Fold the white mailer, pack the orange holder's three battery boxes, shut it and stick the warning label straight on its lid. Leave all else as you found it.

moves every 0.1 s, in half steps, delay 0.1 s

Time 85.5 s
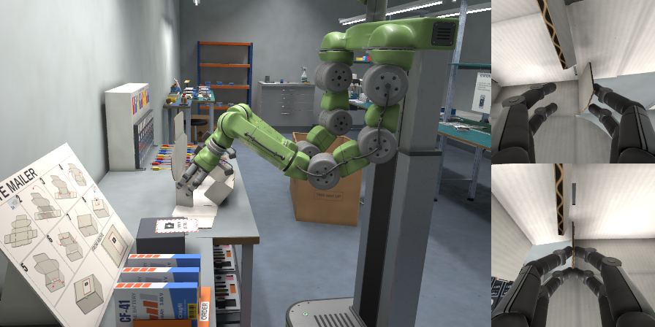C515 R456606606437578499502500400000t519494646i518507647m482504644r482494645e561596621 L457607556443582509483500401052t518534647i518466647m482467647r482534647e561587535

Ri499471483 L499498530500468500500
Ri499471483 L499498525500472500500
Ri499471483 L500500518500480500500
Ri499471483 L500500509500488500500r500499500
Ri499471482 L500500504
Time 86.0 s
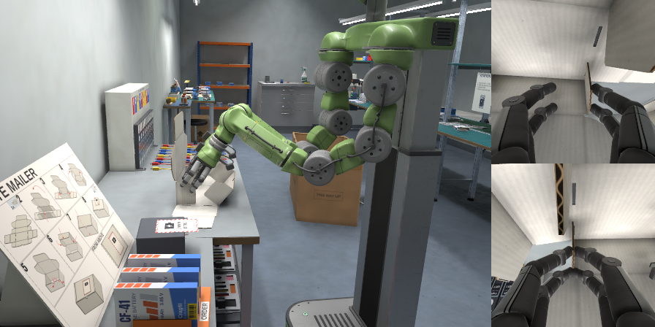C515 R456606606437578499502500400000t519494646i518507647m482504644r482495645e561596621 L456607561443582496507500400052t518534647i518466647m482467647r482536647e559586541

L501500497500500500500r500498500
L502498490500504500500r500497500
L505498478500508500500
L507496465500510500500
L508496462500510500500r500500499
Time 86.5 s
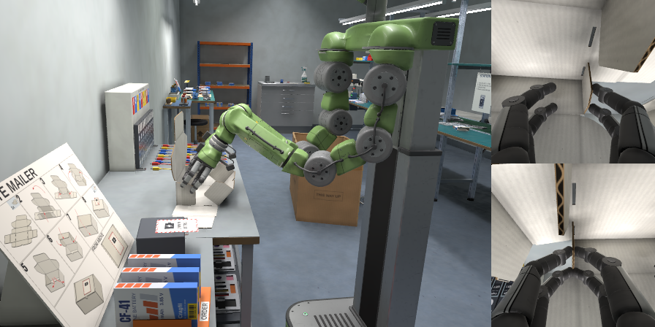C515 R456606606437578499502500400000t519494646i518507647m482504644r482494645e561596621 L457607558443582498504500400052t518534647i518466647m482467647r482533647e560586540

L505498470500508500500r500501500
L503500483500506500500r500501500
hold
hold
hold
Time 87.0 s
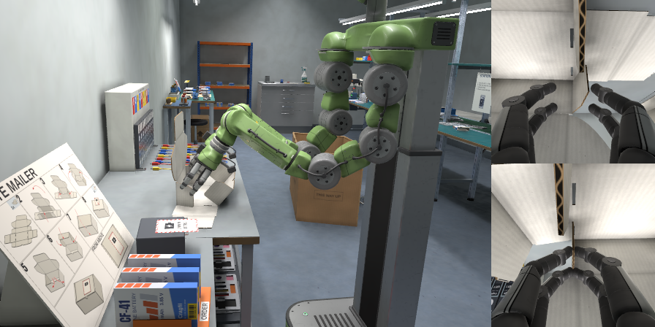C515 R456606606437578499502500400000t519494646i518507647m482504644r482494645e561596621 L458606553443582501499500400052t518534647i518466647m482467647r482534647e562588537

hold
R500520500 L502500499499500494500
R500522500 L502502499500500487500
L504504498499500476500
Rt500520489 L504506498500500469500
L504506498500500464500
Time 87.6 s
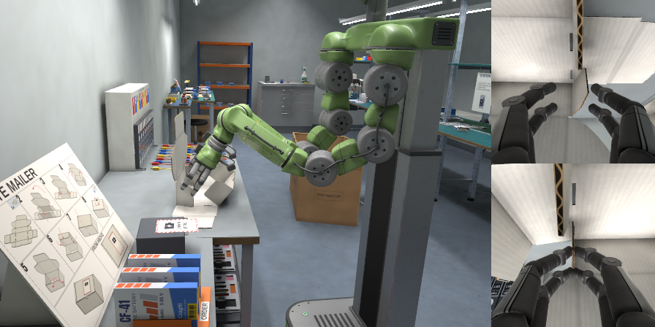C515 R456606606437577499502500400000t519494646i518507647m482504644r482495645e561596621 L459607553450587501499500400052t518534647i518466647m482467647r482534647e558585537

L503506496499500462500
L504506496498500461500
R500522500 L506506499499500462500
L505504515500498473500
L503502530500498482500
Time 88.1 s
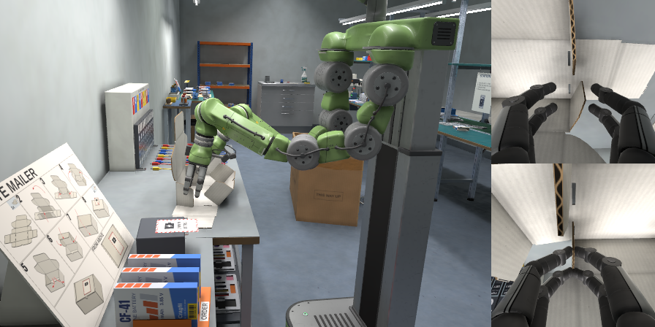C515 R456606606437577499502500400000t519494646i518507647m482504643r482495645e561596621 L461609552482598500499500400052t518534647i518466647m482467647r482534647e544572539

L503502543
L501502547
L500502549
L500500545
L499500543r500499500
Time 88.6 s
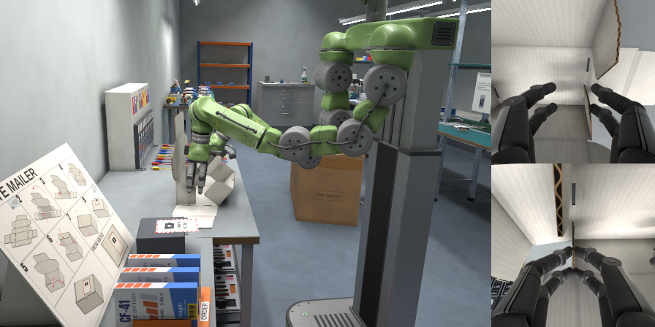C515 R456606606437577499502500400000t519494646i518507647m482504643r482494645e561596621 L462610562490599500500500400052t518534647i518466647m482467647r482535647e540568544

L499500538
L499500530r500498500
L499500521
L499500512
L501500502r500497500
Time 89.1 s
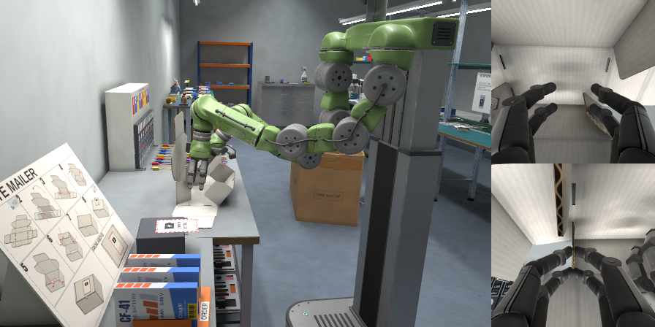C515 R456606606437577499502500400000t519494646i518507647m482504643r482494645e561596621 L462610571490599500500500400052t518534647i518466647m482467647r482535647e538567548

L499500489r500497499
L500500478
L499500462
L501500448
L499500440
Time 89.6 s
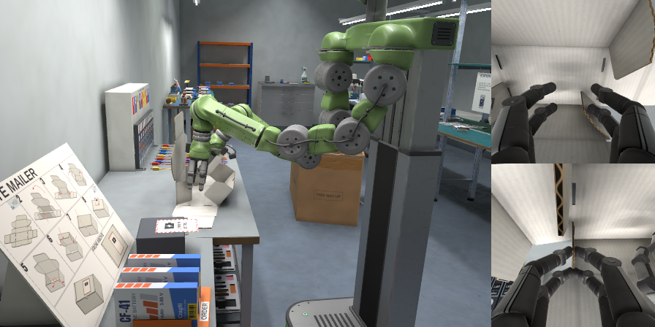C515 R456606606437577499502500400000t519494646i518507647m482504643r482495645e561596621 L462610567489599500500500400052t518534647i518466647m482467647r482532646e539568546

L499498440r500501501
L499500453r500502501
L499500471
L500502487
L500500496
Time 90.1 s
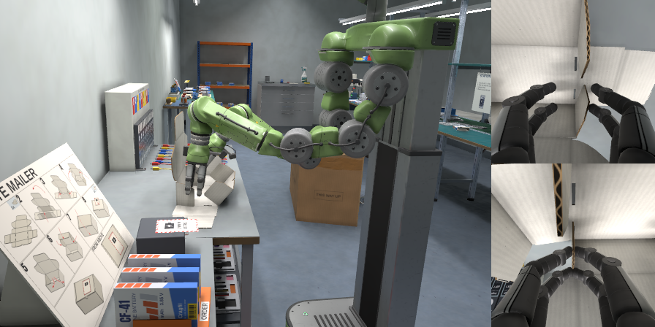C515 R456606606437577499502500400000t519494646i518507647m482504643r482494645e561596621 L462609555489599500500500400052t518534647i518466647m482467647r482534647e540569540

hold
hold
hold
L500500509
L500500518
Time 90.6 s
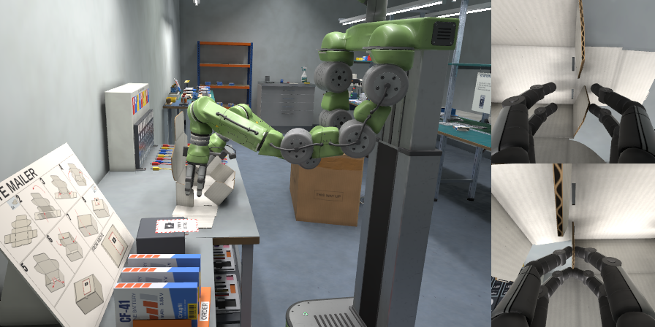C515 R456606606437577499502500400000t519494646i518507647m482504643r482494645e561596621 L462609554490599500500500400052t518534647i518466647m482467647r482534647e540569540

L502502530
L503502541
L502502548501502502500
L501502547500502504500
L499502543500500504500r500499499
